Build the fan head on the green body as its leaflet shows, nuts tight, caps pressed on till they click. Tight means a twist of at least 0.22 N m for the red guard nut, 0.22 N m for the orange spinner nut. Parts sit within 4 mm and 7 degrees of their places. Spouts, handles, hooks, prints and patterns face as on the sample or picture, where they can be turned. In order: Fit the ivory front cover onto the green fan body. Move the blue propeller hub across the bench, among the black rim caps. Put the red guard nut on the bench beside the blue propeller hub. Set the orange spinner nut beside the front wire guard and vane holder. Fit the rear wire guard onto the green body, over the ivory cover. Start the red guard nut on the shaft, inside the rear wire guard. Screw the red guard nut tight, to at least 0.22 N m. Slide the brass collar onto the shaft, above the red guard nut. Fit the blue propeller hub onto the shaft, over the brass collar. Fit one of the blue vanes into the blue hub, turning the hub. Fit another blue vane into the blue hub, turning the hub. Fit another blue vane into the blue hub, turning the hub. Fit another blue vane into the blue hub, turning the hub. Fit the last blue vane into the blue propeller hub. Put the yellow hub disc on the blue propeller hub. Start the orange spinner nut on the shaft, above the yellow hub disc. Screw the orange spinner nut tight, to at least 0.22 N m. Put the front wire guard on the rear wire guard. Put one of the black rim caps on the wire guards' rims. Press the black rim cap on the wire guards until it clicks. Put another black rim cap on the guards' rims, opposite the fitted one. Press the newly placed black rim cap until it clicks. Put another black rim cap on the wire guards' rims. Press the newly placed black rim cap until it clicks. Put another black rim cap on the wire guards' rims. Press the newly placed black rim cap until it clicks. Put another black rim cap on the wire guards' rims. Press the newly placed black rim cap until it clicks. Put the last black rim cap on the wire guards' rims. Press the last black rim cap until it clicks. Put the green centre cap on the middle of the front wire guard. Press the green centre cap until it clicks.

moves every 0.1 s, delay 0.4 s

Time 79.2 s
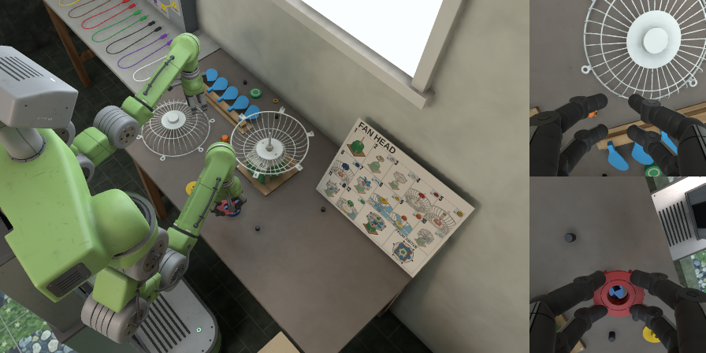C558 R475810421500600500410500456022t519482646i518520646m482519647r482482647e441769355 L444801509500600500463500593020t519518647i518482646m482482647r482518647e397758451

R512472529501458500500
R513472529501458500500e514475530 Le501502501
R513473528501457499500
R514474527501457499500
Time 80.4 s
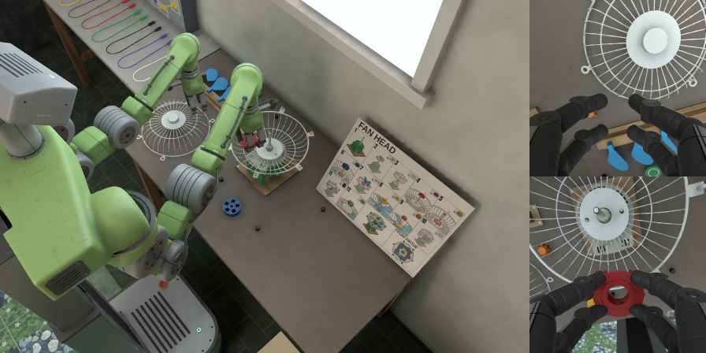C558 R492777458500600500563500422022t519482646i518520646m482519647r482482647e459737392 L444801509500600500463500593020t519518647i518482646m482482647r482518647e397759451

R520517516502471500500
R512523508502483499500
R505522502502492499500
R501514499
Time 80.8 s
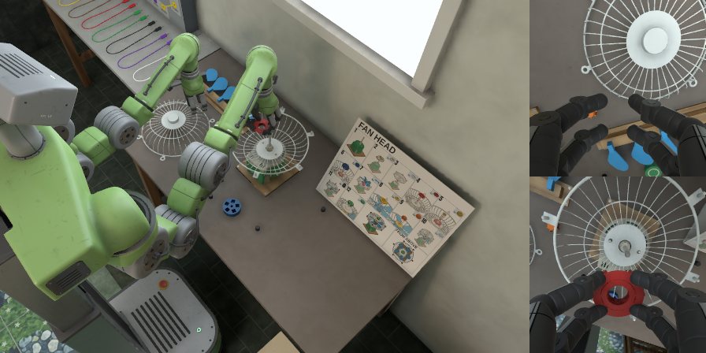C558 R502775469500600500595500470022t519482646i518520646m482519647r482482647e467731402 L444801510500600500463500593020t519518647i518482646m482482647r482518647e397759451

hold
hold
hold
hold
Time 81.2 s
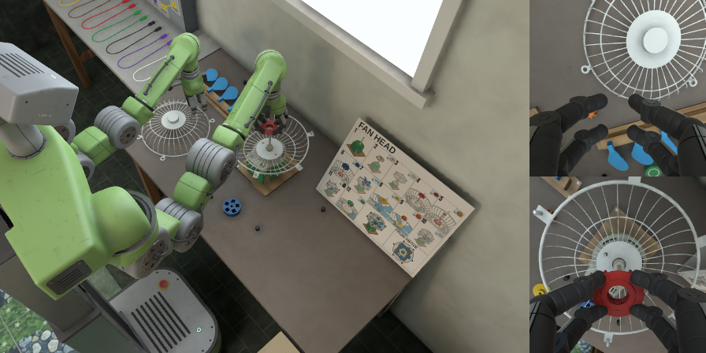C558 R506783471500600501599500486022t519482646i518520646m482519647r482482647e469735404 L444801509500600500463500593020t519518647i518482646m482482647r482518647e397759451

hold
R500500498
R500500497
hold
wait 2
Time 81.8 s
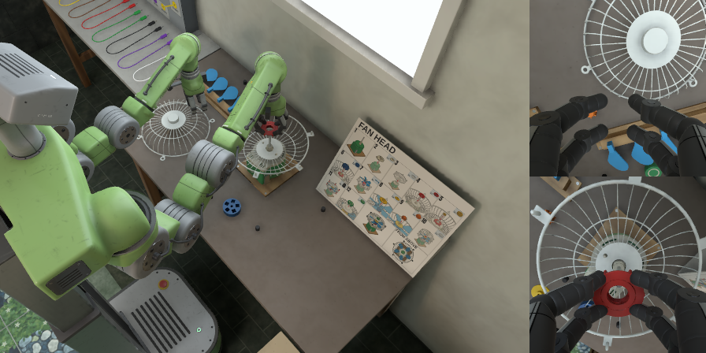C558 R506783471500600501599500486022t519482646i518520646m482519647r482482647e469735404 L444801510500600500463500593020t519518647i518482646m482482647r482518647e397759451

R500508499500500501500
R501518499
R500525498
R500527498500500500500
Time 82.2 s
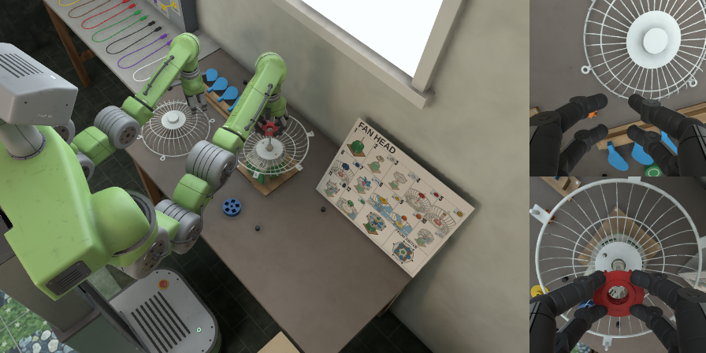C558 R506784471500600501599500486022t519482646i518520646m482519647r482482647e469735404 L444801509500600500463500593020t519518647i518482646m482482647r482518647e397759451

R499528498
R500526498
R499519498
R500512498
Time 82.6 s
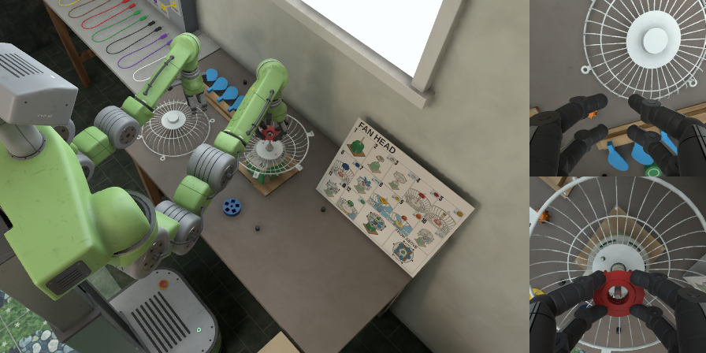C558 R506793471499600501599501486022t519482646i518520646m482519647r482482647e469741404 L444801509500600500463500593020t519518647i518482646m482482647r482518647e397759451

hold
hold
R499499498
hold
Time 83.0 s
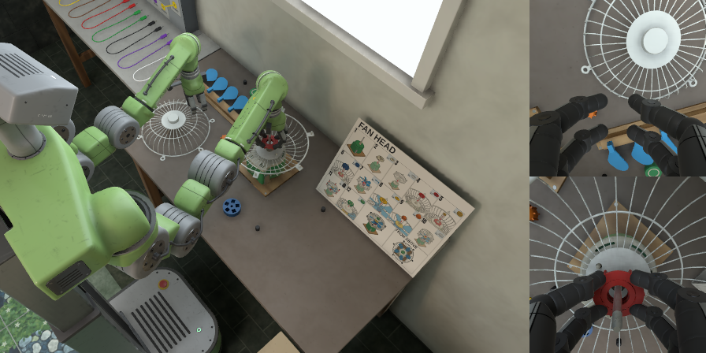C558 R506801471499600501599501486022t519482646i518520646m482519647r482482647e469746403 L444801509500600500463500593020t519518647i518482646m482482647r482518647e397759451

hold
R500500499
R499503498501500499500
R499504498
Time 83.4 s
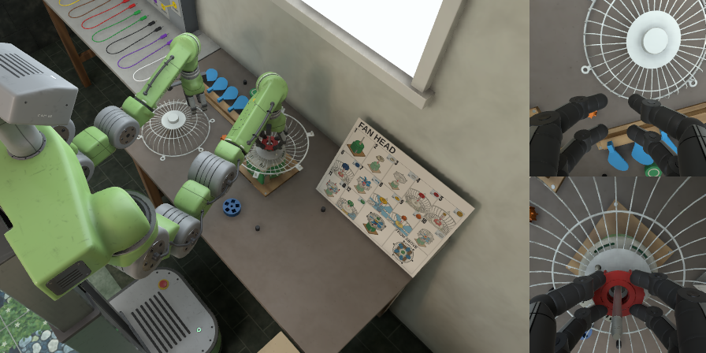C558 R506802471499600501599501486022t519482646i518520646m482519647r482482647e469746403 L444801509500600500463500593020t519518647i518482646m482482647r482518647e397759451

R499505498
R500504499
R500504498
R499502498
R499501498
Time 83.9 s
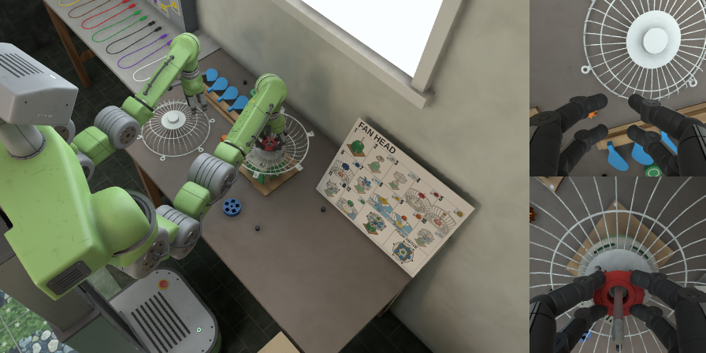C558 R506803471500600502599501486022t519482646i518520646m482519647r482482647e468748403 L444801509500600500463500593020t519518647i518482646m482482647r482518647e397759451

hold
hold
R499500498500512500500
R499500499500525500500
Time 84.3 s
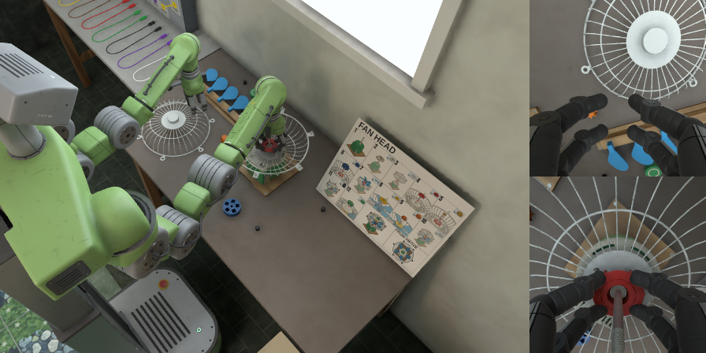C558 R506805471500600501599500486022t519482646i518520646m482519647r482482647e468748402 L444801509500600500463500593020t519518647i518482646m482482647r482518647e397759451

R499500499500541500500
R499500499500552500500
R499500499500557500500
R499500500500559500500
R499500500500559500500
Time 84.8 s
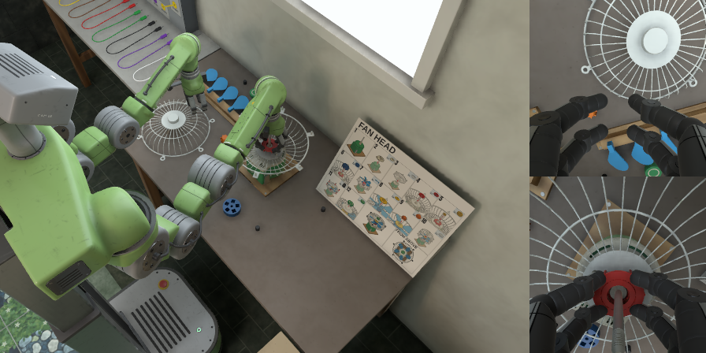C558 R506805471500600501593500464022t519482646i518520646m482519647r482482646e468750403 L444801509500600500463500593020t519518647i518482646m482482647r482518647e397759451

R499500500500559500500
R500500500500559500500
R500500500500559500500
R500500500500559500500
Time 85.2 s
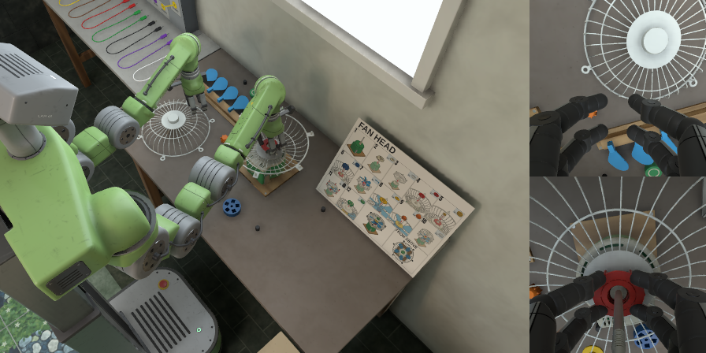C558 R506805471501600500538500407022t519482646i518520646m482520647r482482646e468752404 L444801509500600500463500593020t519518647i518482646m482482647r482518647e397759451

R500500500500559499500
R500500500500559499500
R501500500500559500500
R501500500500559500500
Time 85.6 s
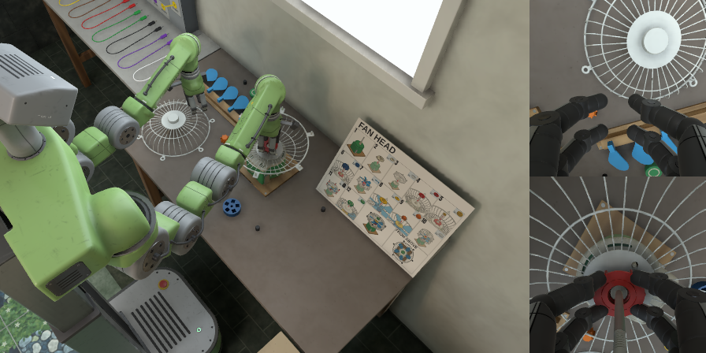C558 R506805471501600499457500410022t519482646i518520646m482520647r482482646e469754405 L444801509500600500463500593020t519518647i518482646m482482647r482518647e397759451

R501500500500559500500
R501500500500559499500t500508498i499487496m499485495r499512496
R501500499500559500500
R501500499500559500500
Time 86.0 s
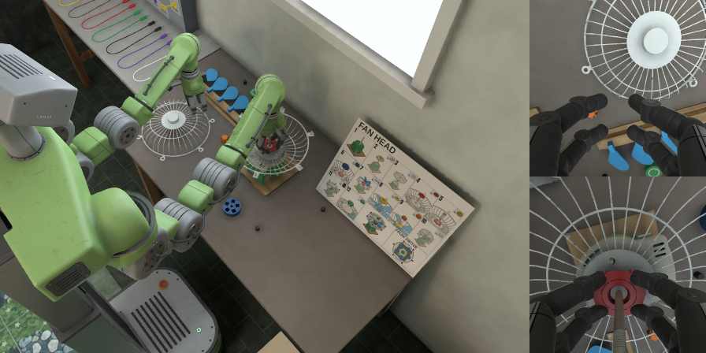C558 R506805471500600499404500472022t519482646i518520646m482520647r482482646e469756406 L444801509500600500463500593020t519518647i518482646m482482647r482518647e397759451

R501500499500560500500
R501500499500560500500
R501500499500559500500i499488496m499486495r499513495
R501500498500559500500
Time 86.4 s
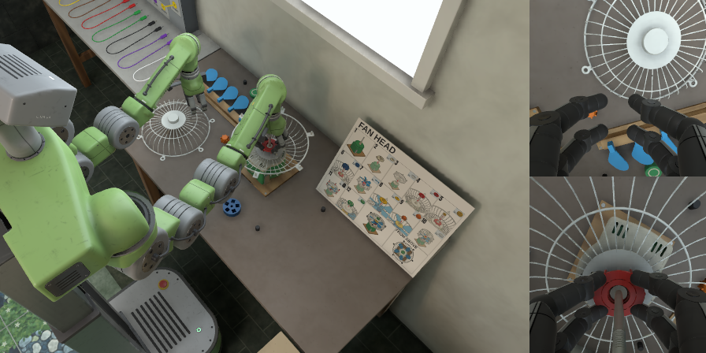C558 R506805471499600499415500552022t519482646i518520646m482520647r482482646e470758406 L444801509500600500463500593020t519518647i518482646m482482647r482518647e397759451

R501500498500559500500
R501500498500559500500i499488496m499486496r499513496
R500500498500559500500i499488496m499487496r499513496
R500500498500559500500i499488496m499487496r499513496
